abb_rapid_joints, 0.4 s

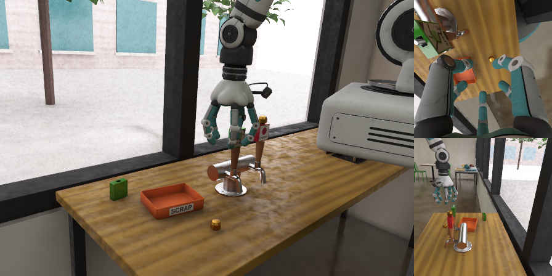R joints 5 17 137 1 26 -94, 416 -31 230, 0 0 -100, 4 100 0, 68, tips 0 -42 147, 40 -12 147, 25 34 147, -25 34 147, -40 -13 147. Torso joints 816. Base. Camera 86 707 464, 45 -85 -28, -87 -48 7
MoveAbsJ [5.3,17.5,136.6,0.5,25.7,-93.6], vmax, fine, tool0;
g_MoveTo 67.8;
Set_thumb [0.0,-41.9,146.6];
Set_index [39.6,-12.5,146.9];
Set_middle [24.6,33.7,146.7];
Set_ring [-24.8,33.9,146.6];
Set_little [-40.2,-13.1,146.8];
Set_torso [816.4];
Set_base [0.0,0.0,0.0];

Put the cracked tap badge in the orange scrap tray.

MoveAbsJ [16.8,14.5,130.9,-0.1,34.6,-93.9], vmax, fine, tool0;
g_MoveTo 68.3;
Set_thumb [0.0,-41.6,146.3];
Set_index [39.7,-12.5,146.8];
Set_middle [25.1,33.6,146.7];
Set_ring [-25.1,34.0,146.2];
Set_little [-40.3,-13.0,146.7];
Set_base [-0.1,-0.2,0.0];
